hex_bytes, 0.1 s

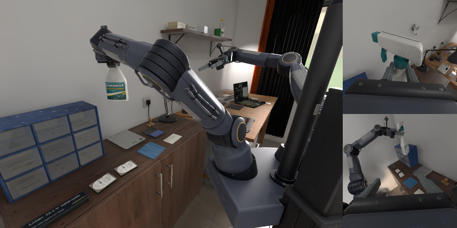R 207 76 961, -82 35 -45, -40 21 89, 110. L -276 46 797, -20 36 91, 98 -1 22, 31. Camera 1333, 0 36 93, 100 -1 0

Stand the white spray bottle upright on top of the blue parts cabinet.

80080080080080080000281E6C07EC8EA7F67B1FF7
